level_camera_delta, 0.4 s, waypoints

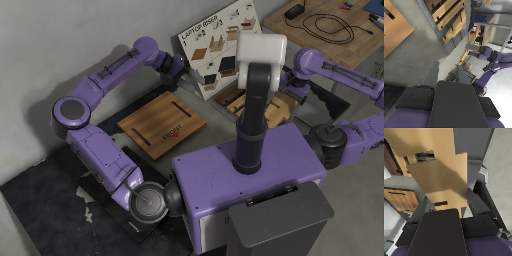R 277 941 851, -26 96 -5, 78 18 -59, 86. L -21 840 875, 73 69 -2, 69 -73 -1, 42. Base. Camera 1113, -3 77 63, 100 4 0

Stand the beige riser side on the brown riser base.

R351467493518459539490 L501501509500501500500 B500500500
